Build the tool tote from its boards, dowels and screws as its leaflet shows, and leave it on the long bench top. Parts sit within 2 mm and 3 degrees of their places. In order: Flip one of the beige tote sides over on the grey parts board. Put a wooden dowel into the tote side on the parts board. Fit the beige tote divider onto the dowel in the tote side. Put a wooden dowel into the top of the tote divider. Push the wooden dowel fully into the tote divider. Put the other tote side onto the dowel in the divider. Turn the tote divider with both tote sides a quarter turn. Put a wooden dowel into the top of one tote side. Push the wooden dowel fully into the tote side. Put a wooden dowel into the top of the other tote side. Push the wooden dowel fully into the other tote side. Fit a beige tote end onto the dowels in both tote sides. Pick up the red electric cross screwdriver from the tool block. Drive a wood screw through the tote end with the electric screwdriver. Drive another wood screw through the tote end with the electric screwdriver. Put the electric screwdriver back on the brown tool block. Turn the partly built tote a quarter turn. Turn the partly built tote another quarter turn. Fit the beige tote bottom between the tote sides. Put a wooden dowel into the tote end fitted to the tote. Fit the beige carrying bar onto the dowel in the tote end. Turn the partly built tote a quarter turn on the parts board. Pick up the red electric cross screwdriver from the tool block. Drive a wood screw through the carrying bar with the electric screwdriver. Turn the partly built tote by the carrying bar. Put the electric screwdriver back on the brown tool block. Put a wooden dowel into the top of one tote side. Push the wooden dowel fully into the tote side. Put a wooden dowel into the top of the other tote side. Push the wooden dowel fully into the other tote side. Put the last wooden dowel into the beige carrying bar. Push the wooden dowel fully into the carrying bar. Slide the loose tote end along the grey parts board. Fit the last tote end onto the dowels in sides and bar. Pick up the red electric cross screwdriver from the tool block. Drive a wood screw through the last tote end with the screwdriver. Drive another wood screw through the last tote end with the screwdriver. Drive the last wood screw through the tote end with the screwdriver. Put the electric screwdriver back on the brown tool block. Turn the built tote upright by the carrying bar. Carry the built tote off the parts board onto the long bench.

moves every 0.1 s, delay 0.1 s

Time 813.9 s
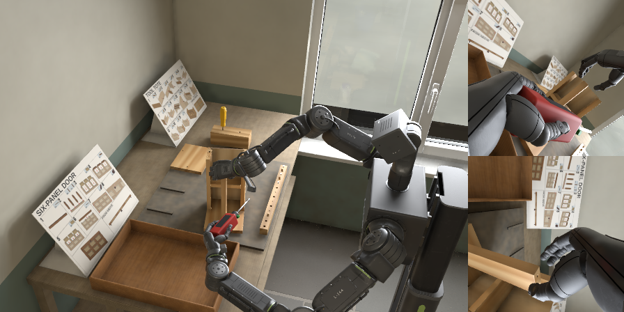C535 R494753576503571570400508496037t512515605i518564606m504564605r489564602l477565592e574708595 L494774535556499583583500444034t523484604i515436605m502440605r490444602l477441592e552783447

R527457525489498499500e535462524 L502442469
R535468534485497499500e539471543 L501439468
R541479541482497499500e541483560 L501438469
R545490547479496499500e544495571 L500439469
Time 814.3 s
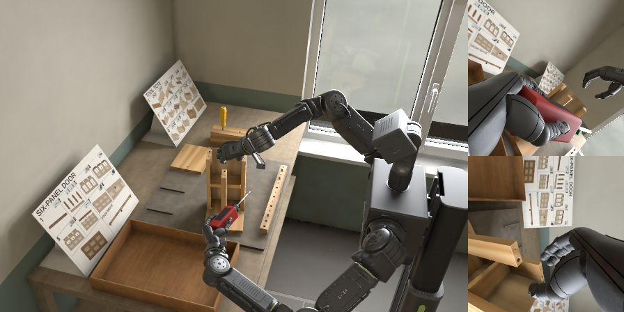C535 R502739583501578562401507492037t512515605i518564606m504564605r489564602l477565592e586694602 L494756525556499583583501444034t523484604i515436605m502440605r490444602l477441592e552774440

R548495549478496498500e548505574 L500438468
R550497549478496498500e551515572 L500439467
R550498549478496498500e552524568 L501438467
R549499549478496498500e553532562 L501439467
